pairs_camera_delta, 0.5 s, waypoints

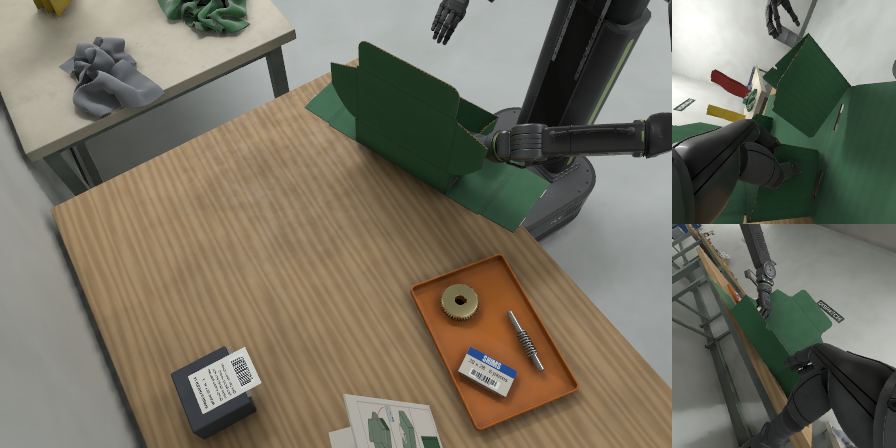R 283 -480 1459, -35 81 47, -27 40 -88, 81, tips 12 -11 103, 18 89 104, 3 90 105, -11 90 102, -24 88 86. L 267 -133 1259, -37 57 73, 51 78 -35, 0, tips 21 -34 104, 17 -42 104, 4 -38 101, -9 -35 100, -23 -48 91. Base. Camera 1872, -6 -49 -87

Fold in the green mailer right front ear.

R: position x=-40 y=+14 z=+0 rotation rx=+2.1 ry=-0.5 rz=-7.3 thumb thumb_x=+0 thumb_y=+0 thumb_z=+0 index index_x=+0 index_y=+0 index_z=+0 middle middle_x=+1 middle_y=+1 middle_z=+0 ring ring_x=+0 ring_y=+0 ring_z=+0 little little_x=+0 little_y=+0 little_z=+0 | L: position x=+1 y=+3 z=+6 rotation rx=+0.1 ry=-0.2 rz=+0.0 thumb thumb_x=-6 thumb_y=-33 thumb_z=-19 index index_x=-1 index_y=+26 index_z=-17 middle middle_x=+0 middle_y=+8 middle_z=-5 ring ring_x=+0 ring_y=+0 ring_z=+0 little little_x=+0 little_y=+0 little_z=+0 | base forward=+0 left=+0 turn_left=+0.0
